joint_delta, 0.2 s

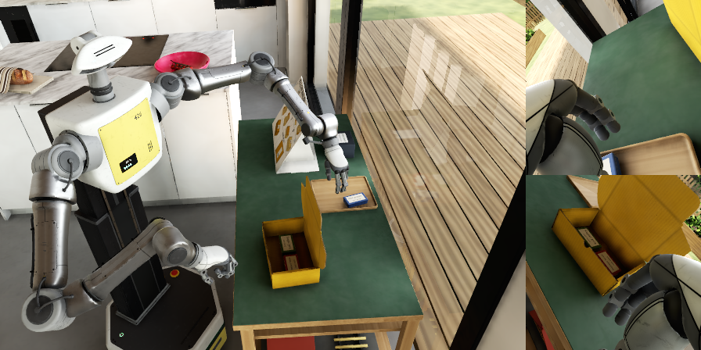R joints 27 49 -31 130 61 -75 2, 528 -170 988, 0 0 -100, 50 86 0, 35, tips 14 25 134, 25 76 136, 6 76 135, -11 43 71. L joints 55 77 -76 93 99 -29 -18, 654 444 925, 0 0 -100, -80 61 0, 64, tips 12 -11 134, 25 -91 136, 7 -91 136, -11 -43 72. Torso joints 808. Base. Camera 1064 -772 1967, -40 68 -61, 88 48 -5

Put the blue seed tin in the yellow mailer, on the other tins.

R499500500500500501499501t500500500i500501500r500500499 L499427571318631397286501t500500500i500500500m500500500r500500500 T501 B500500500
